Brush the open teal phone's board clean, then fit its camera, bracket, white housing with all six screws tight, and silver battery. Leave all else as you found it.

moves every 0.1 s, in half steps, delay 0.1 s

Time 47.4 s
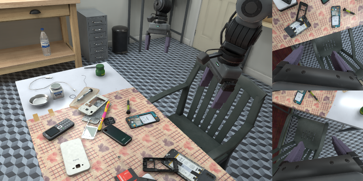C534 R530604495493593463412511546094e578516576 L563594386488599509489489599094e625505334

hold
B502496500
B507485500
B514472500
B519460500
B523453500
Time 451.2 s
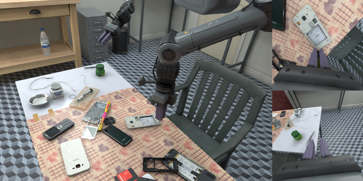C534 R454616543442557443430500571022e500536650 L530635404500600500570500572010e590525388

L504512504500604500500e490488501
L504512504499604499500e490490501
L504512504499596499500e490492501
L504512504501560499500
L503512503501522499500
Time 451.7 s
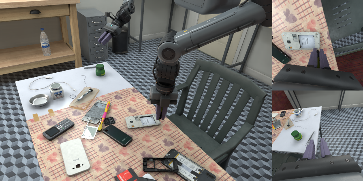C534 R454616543442557443430500571022e500536649 L530635405499600500600501496010e588522388

hold
hold
L504510502
L504508502
L503502503
L501496501
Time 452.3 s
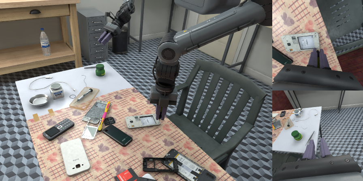C534 R454616544442557443430500571022e500535649 L530635405499600500600500494010e588522388

L500484500
L497472500
L494464503503498500500
R501500499500498500497 L490462515507498502500
R505500490504492499497 L477470537515496502500
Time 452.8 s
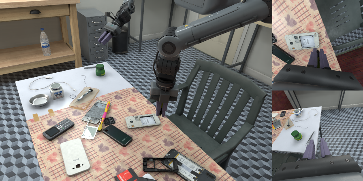C534 R454616544442558442430500571022e500535650 L529629405499600501600501495010e590519388

R508500479511484498500 L464482561523492504500
R514498457521470497500 L451492579531490507500
R522498441528458495500 L444496590537490507500
R528498433534450493500e441490446 L444498590537488507500e473516509
R531498430539446491500e426486424 L445498587537488507500e476518506
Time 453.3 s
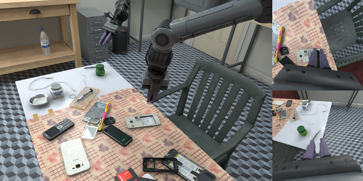C534 R458616533460569440413491549019e491534642 L518625425494596527600505504010e583522389

R528496430540444493500 L443496589538488508500e476526506
R529496432539444491500 L442496593538488508500e476530509
R529496432539444491500 L441494596538488508500
R528496433540444493500 L441494596539488510500
R528494439537446493500 L442494593541486509500
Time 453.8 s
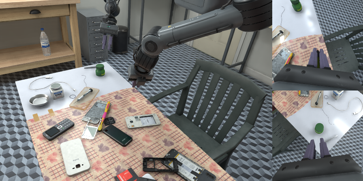C534 R466615514494590458401490493019e471529610 L502624451484580557598508517010e576531392

R526494446533452494500 L440494591541486509500
R518496461526464495500 L440494594538488508500
R511498476516478496500 L442494593538486508500
R505500490507490499500 L443494589538486508500
R501500499 L446494583535488508500
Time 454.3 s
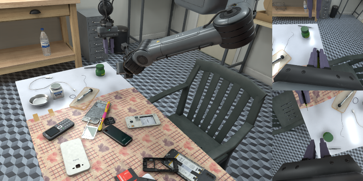C534 R470614503508598480408499460019e467525587 L487622474472556578595506530010e570544397

L448494579534488507500
L451494573531488507500
L463494554524490505500
L478498532515494505500
L490500512
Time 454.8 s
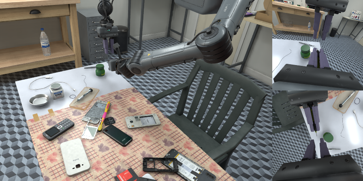C534 R471613503508598481409500459019e467524586 L475620495462529588592500540010e564559407

L497500503503498500500
hold
hold
hold
hold
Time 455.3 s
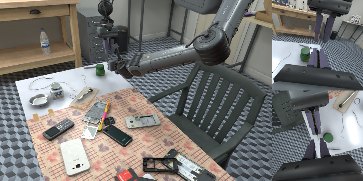C534 R471614502508598480409500459019e467524586 L473620496460526588591500542010e564562409

hold
R497500500
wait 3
B500503501
B499512504
B498525507
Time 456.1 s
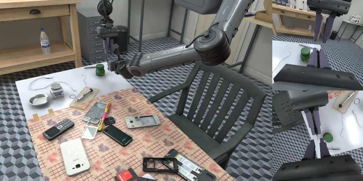C534 R471613501508598481409500458019e468524584 L474620495459526588591500542010e565562407

R506502492 B498537511
B497547514
B495554516
B494559518
B494561519
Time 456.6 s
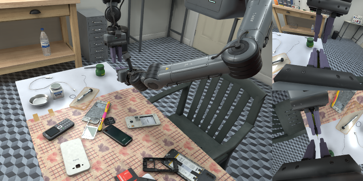C534 R484614475509598481411500454019e475525562 L487620469455526586589500546010e580562389

B495561519
B496558517
B497553516
B497544514
B498534511
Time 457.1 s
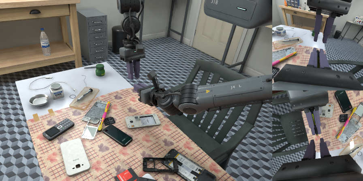C534 R506614437511598482415500448019e492524520 L510620431449526582585500553010e611562357

B498523507
B499510503
hold
hold
hold
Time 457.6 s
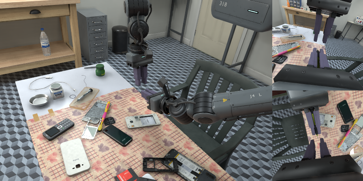C534 R510614432511598482415500447019e495524514 L513620426448526582584500554010e616562352

hold
hold
hold
hold
R500506500
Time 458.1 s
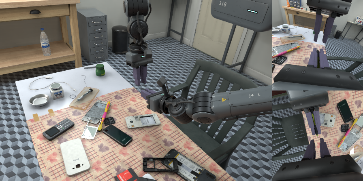C534 R510614431511598482415500447019e495524514 L514620426448526581584500554010e616562352

R501514499
R500526497
R500534497
R501530499500498500500
R501522499
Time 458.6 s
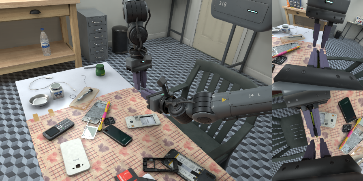C534 R510620431511598482416500446019e495528512 L514620426448526581584500554010e616562352

R500514500
R500508500
hold
hold
R499500499500500500481
hold
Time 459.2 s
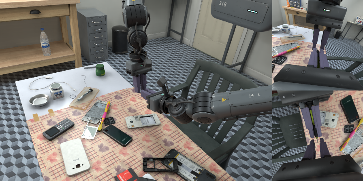C534 R510623431511598482416500446019e496529512 L514620426448526581584500554010e616562352

hold
hold
hold
hold
hold
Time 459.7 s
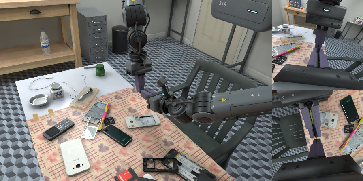C534 R510623431511598482416500446000e496529512 L514620426448526581584500554010e616562352

hold
L500500500500500500520
hold
hold
hold
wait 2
